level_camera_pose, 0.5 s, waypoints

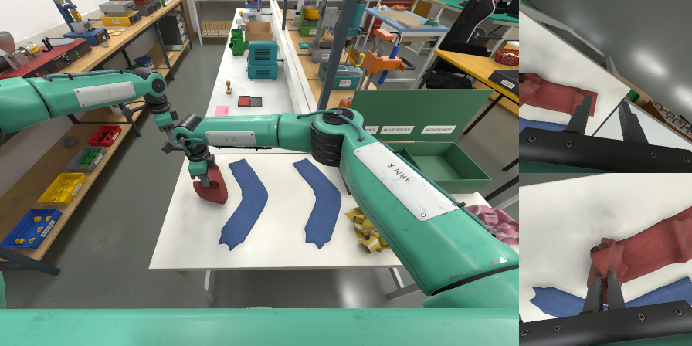R -186 542 432, 0 100 -5, -8 5 100, 7. L -323 473 582, 0 100 0, -44 0 90, 40. Base. Head 0 49. Camera 631, 0 75 66, 100 0 0
R454636358500600495492505600007 L419618396500600500456500590040 B500500500 E500500

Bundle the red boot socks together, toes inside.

R453640367502599490472510595007
